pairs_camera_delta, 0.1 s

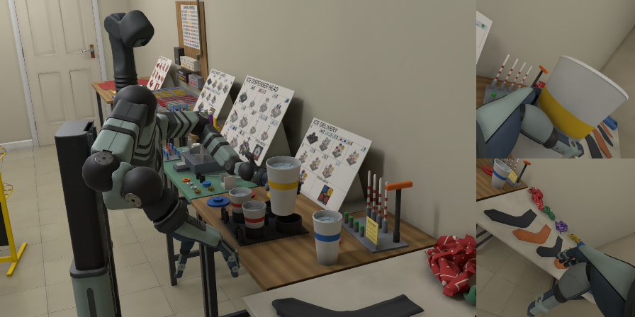R -59 204 966, 5 95 31, 99 -8 11, 81, tips 13 -10 103, 18 89 104, 3 90 105, -11 90 102. L 144 93 1699, 6 38 -92, -100 8 -3, 81, tips 13 9 103, 16 -93 101, 2 -88 106, -11 -87 102. Base. Camera 813, -5 -95 -31

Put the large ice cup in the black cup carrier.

R: position x=+0 y=+0 z=+0 | L: position x=+11 y=+0 z=+48 rotation rx=+0.0 ry=+3.0 rz=+0.6 grip=-9 thumb thumb_x=-1 thumb_y=-18 thumb_z=+2 index index_x=+1 index_y=+9 index_z=+3 middle middle_x=+2 middle_y=+19 middle_z=+0 ring ring_x=+0 ring_y=+5 ring_z=+1 | base forward=+0 left=+0 turn_left=+0.0
